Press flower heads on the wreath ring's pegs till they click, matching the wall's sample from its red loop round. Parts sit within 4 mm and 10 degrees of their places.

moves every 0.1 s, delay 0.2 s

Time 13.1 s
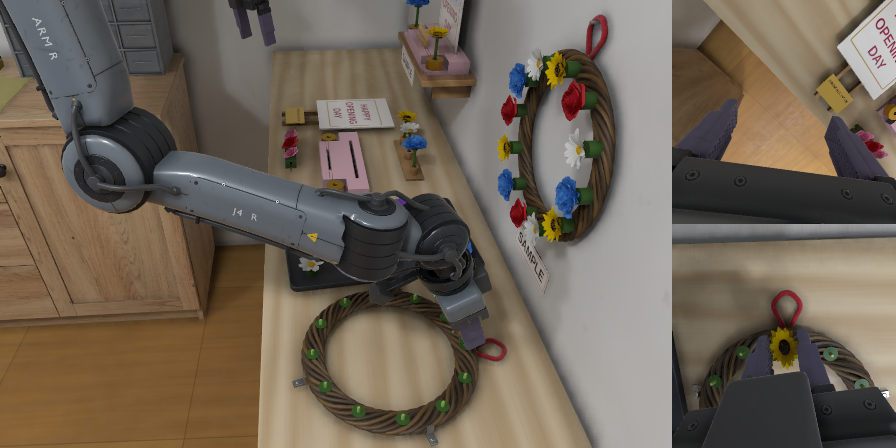C539 R554652374537593510525500403029e447580376 L459621577515599499564489424094e378530578

hold
R500500500
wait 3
R500500500500500500521
hold
hold
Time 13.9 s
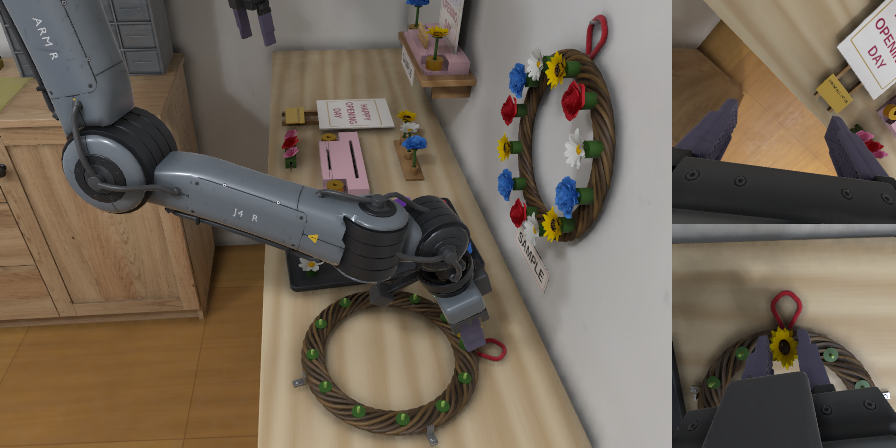C539 R554652374537593509525500403029e447580376 L459621577515599499564489424094e378530578

hold
hold
hold
R501496501
R504487501
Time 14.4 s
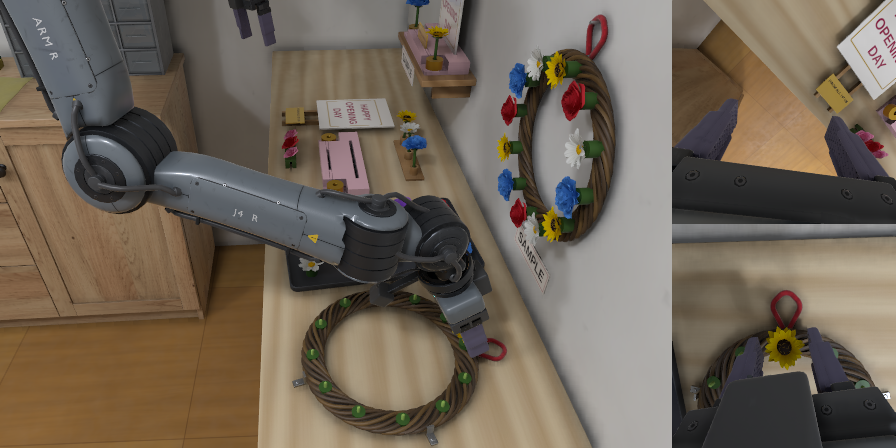C539 R554652374537593509525500403050e447580376 L459621577515599499564489424094e378530578

R506482501500500500463
R505487501
R501495501
hold
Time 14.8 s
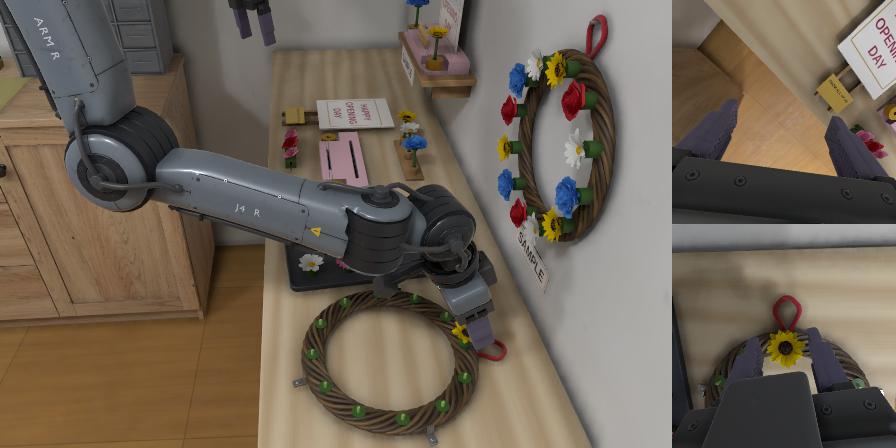C539 R556646375537593509525500403050e448580377 L459621577515599499564489424094e378530578

hold
hold
hold
hold
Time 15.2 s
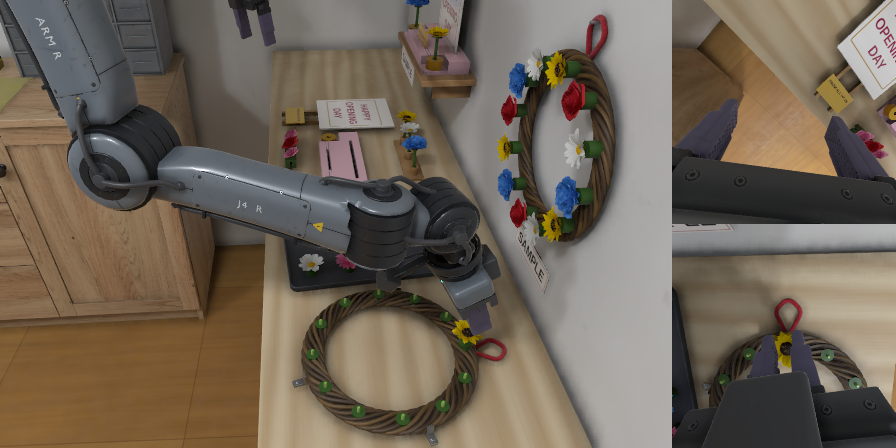C539 R556646375537593509525500403013e448580377 L459621577515599499564489424094e378530578

hold
R500504500
R500508500
R500509499
R499509500
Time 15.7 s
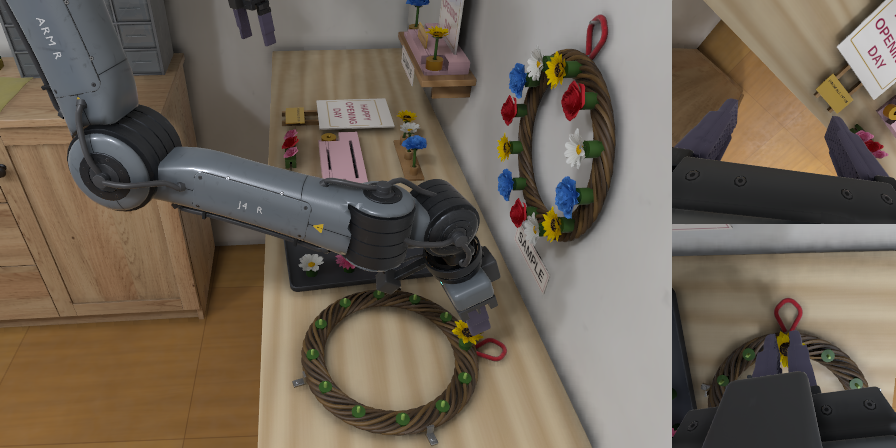C539 R556647375537593509525500403013e449580376 L459621577515599499564489424094e378530578

R497509500
R496509500
hold
hold
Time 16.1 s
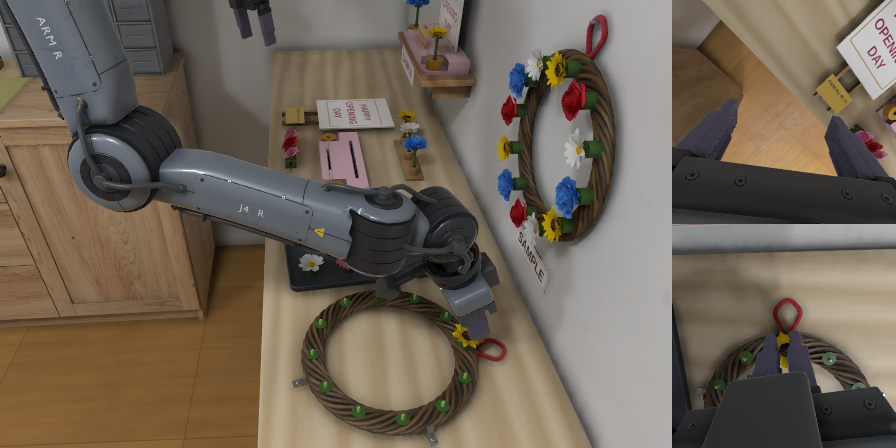C539 R556649375537592510525500403013e448580376 L459621577515599499564489424094e378530578

R494496504500498501500
R489486511500497500540
R480484523500495500540
R470490535500494500540
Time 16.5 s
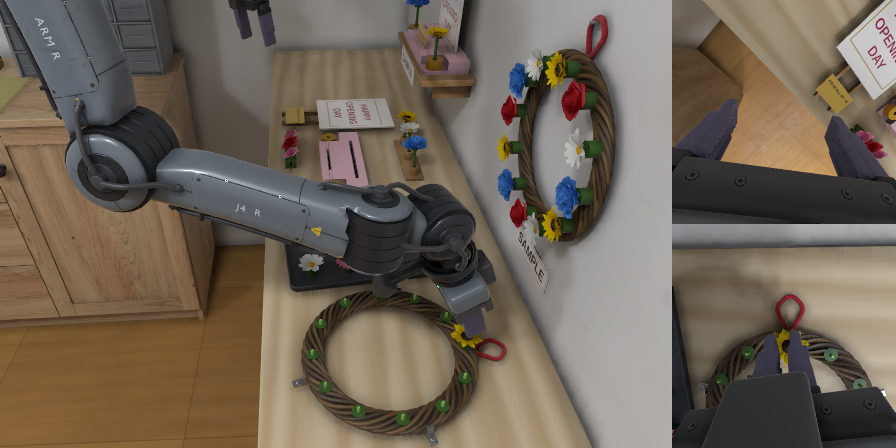C539 R553646377536593510527500404013e446581377 L459621577515599499564489424094e378530578

R465496540500494500540
R464499540500494500500
R466499539500493500500
R466500539500493500500
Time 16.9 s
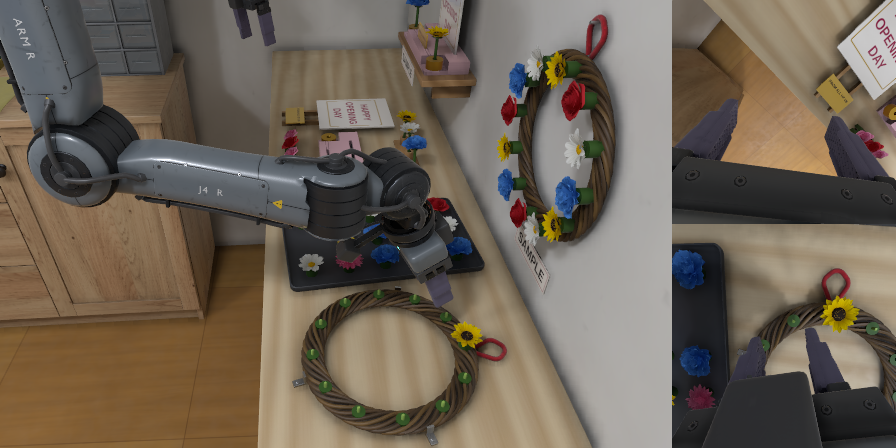C539 R539643394535593513536500407056e432582381 L459621577515599499564489424094e378530578

R465501540500494500500
R465501540501494500500
R466500539501493500500
R466500540500493500500
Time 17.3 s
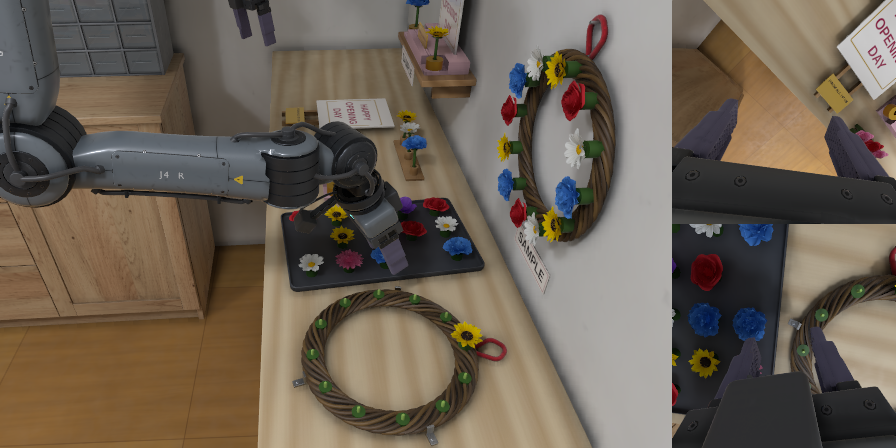C539 R523643411534593517545500411056e419581379 L459621577515599499564489424094e378530578

R465500540500494500500
R464500539500494500500
R465500539500494500500
R467501539501493500500
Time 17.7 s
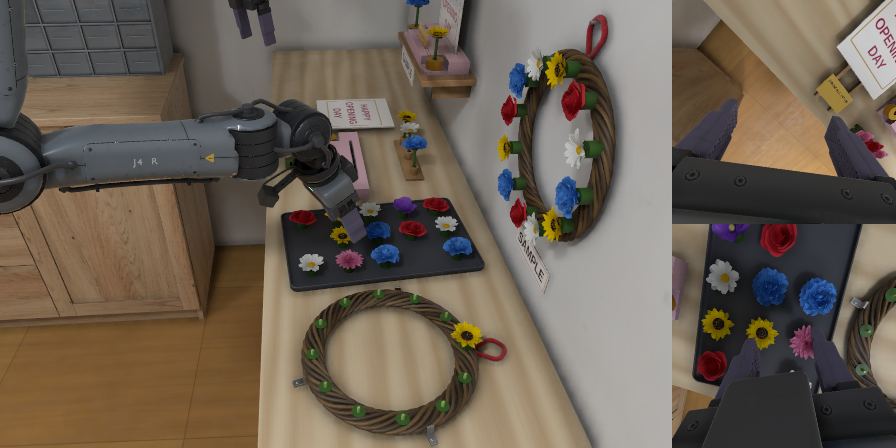C539 R507643429532593520554500416056e414578371 L459621577515599499564489424094e378530578

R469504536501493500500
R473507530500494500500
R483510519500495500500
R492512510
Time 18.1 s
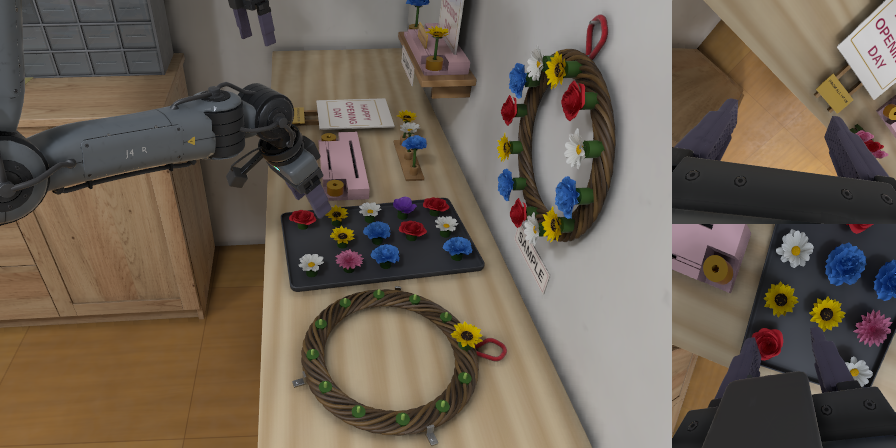C539 R493645445530592523562500421056e417578366 L459621577515599499564489424094e378530578

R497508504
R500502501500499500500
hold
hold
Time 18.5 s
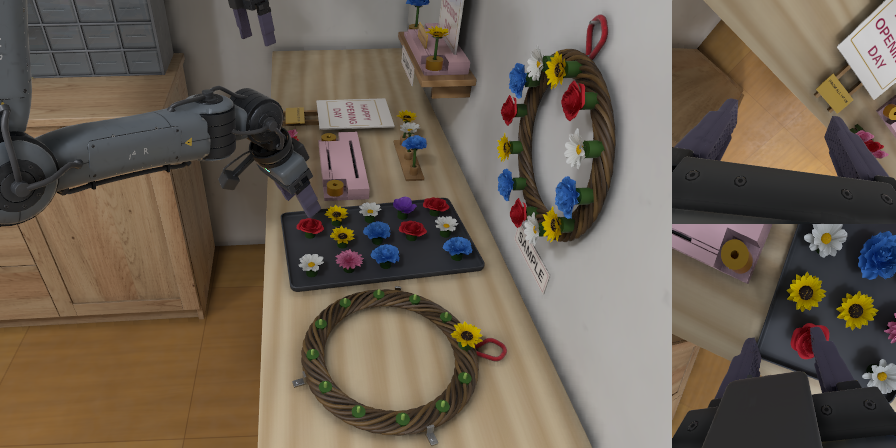C539 R491648447529592524564500423056e418578367 L459621577515599499564489424094e378530578

R504500492500501500497
R509500485500502500500
R509500484500502500500
R507500488500502500500
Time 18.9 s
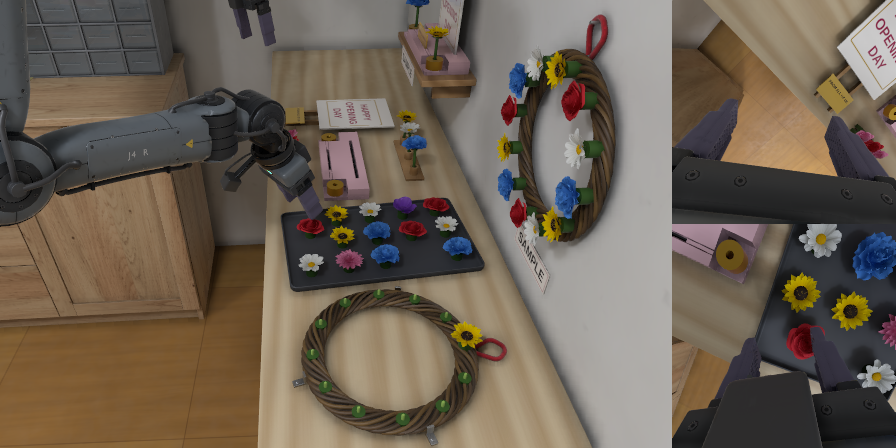C539 R493648444530592524563500422056e416578366 L459621577515599499564489424094e378530578

R504500494500502500500
hold
hold
hold
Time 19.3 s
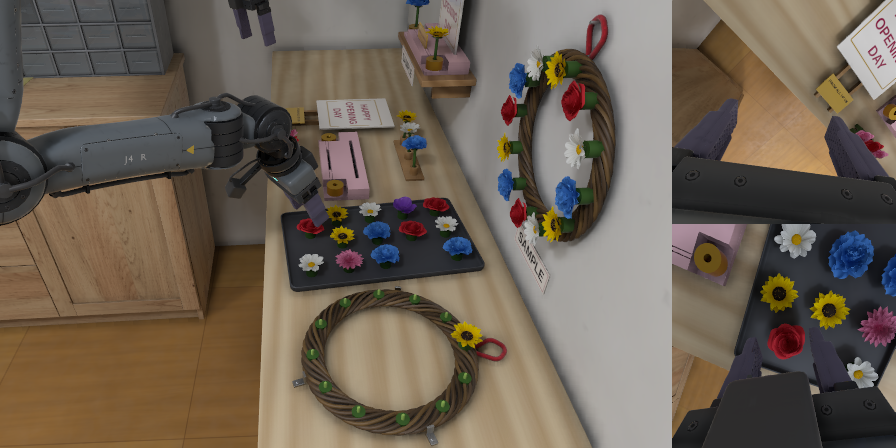C539 R495648441530592523561500421053e415578366 L459621577515599499564489424094e378530578

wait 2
R500511500
R501521501
R500520501
R500514500500500500495
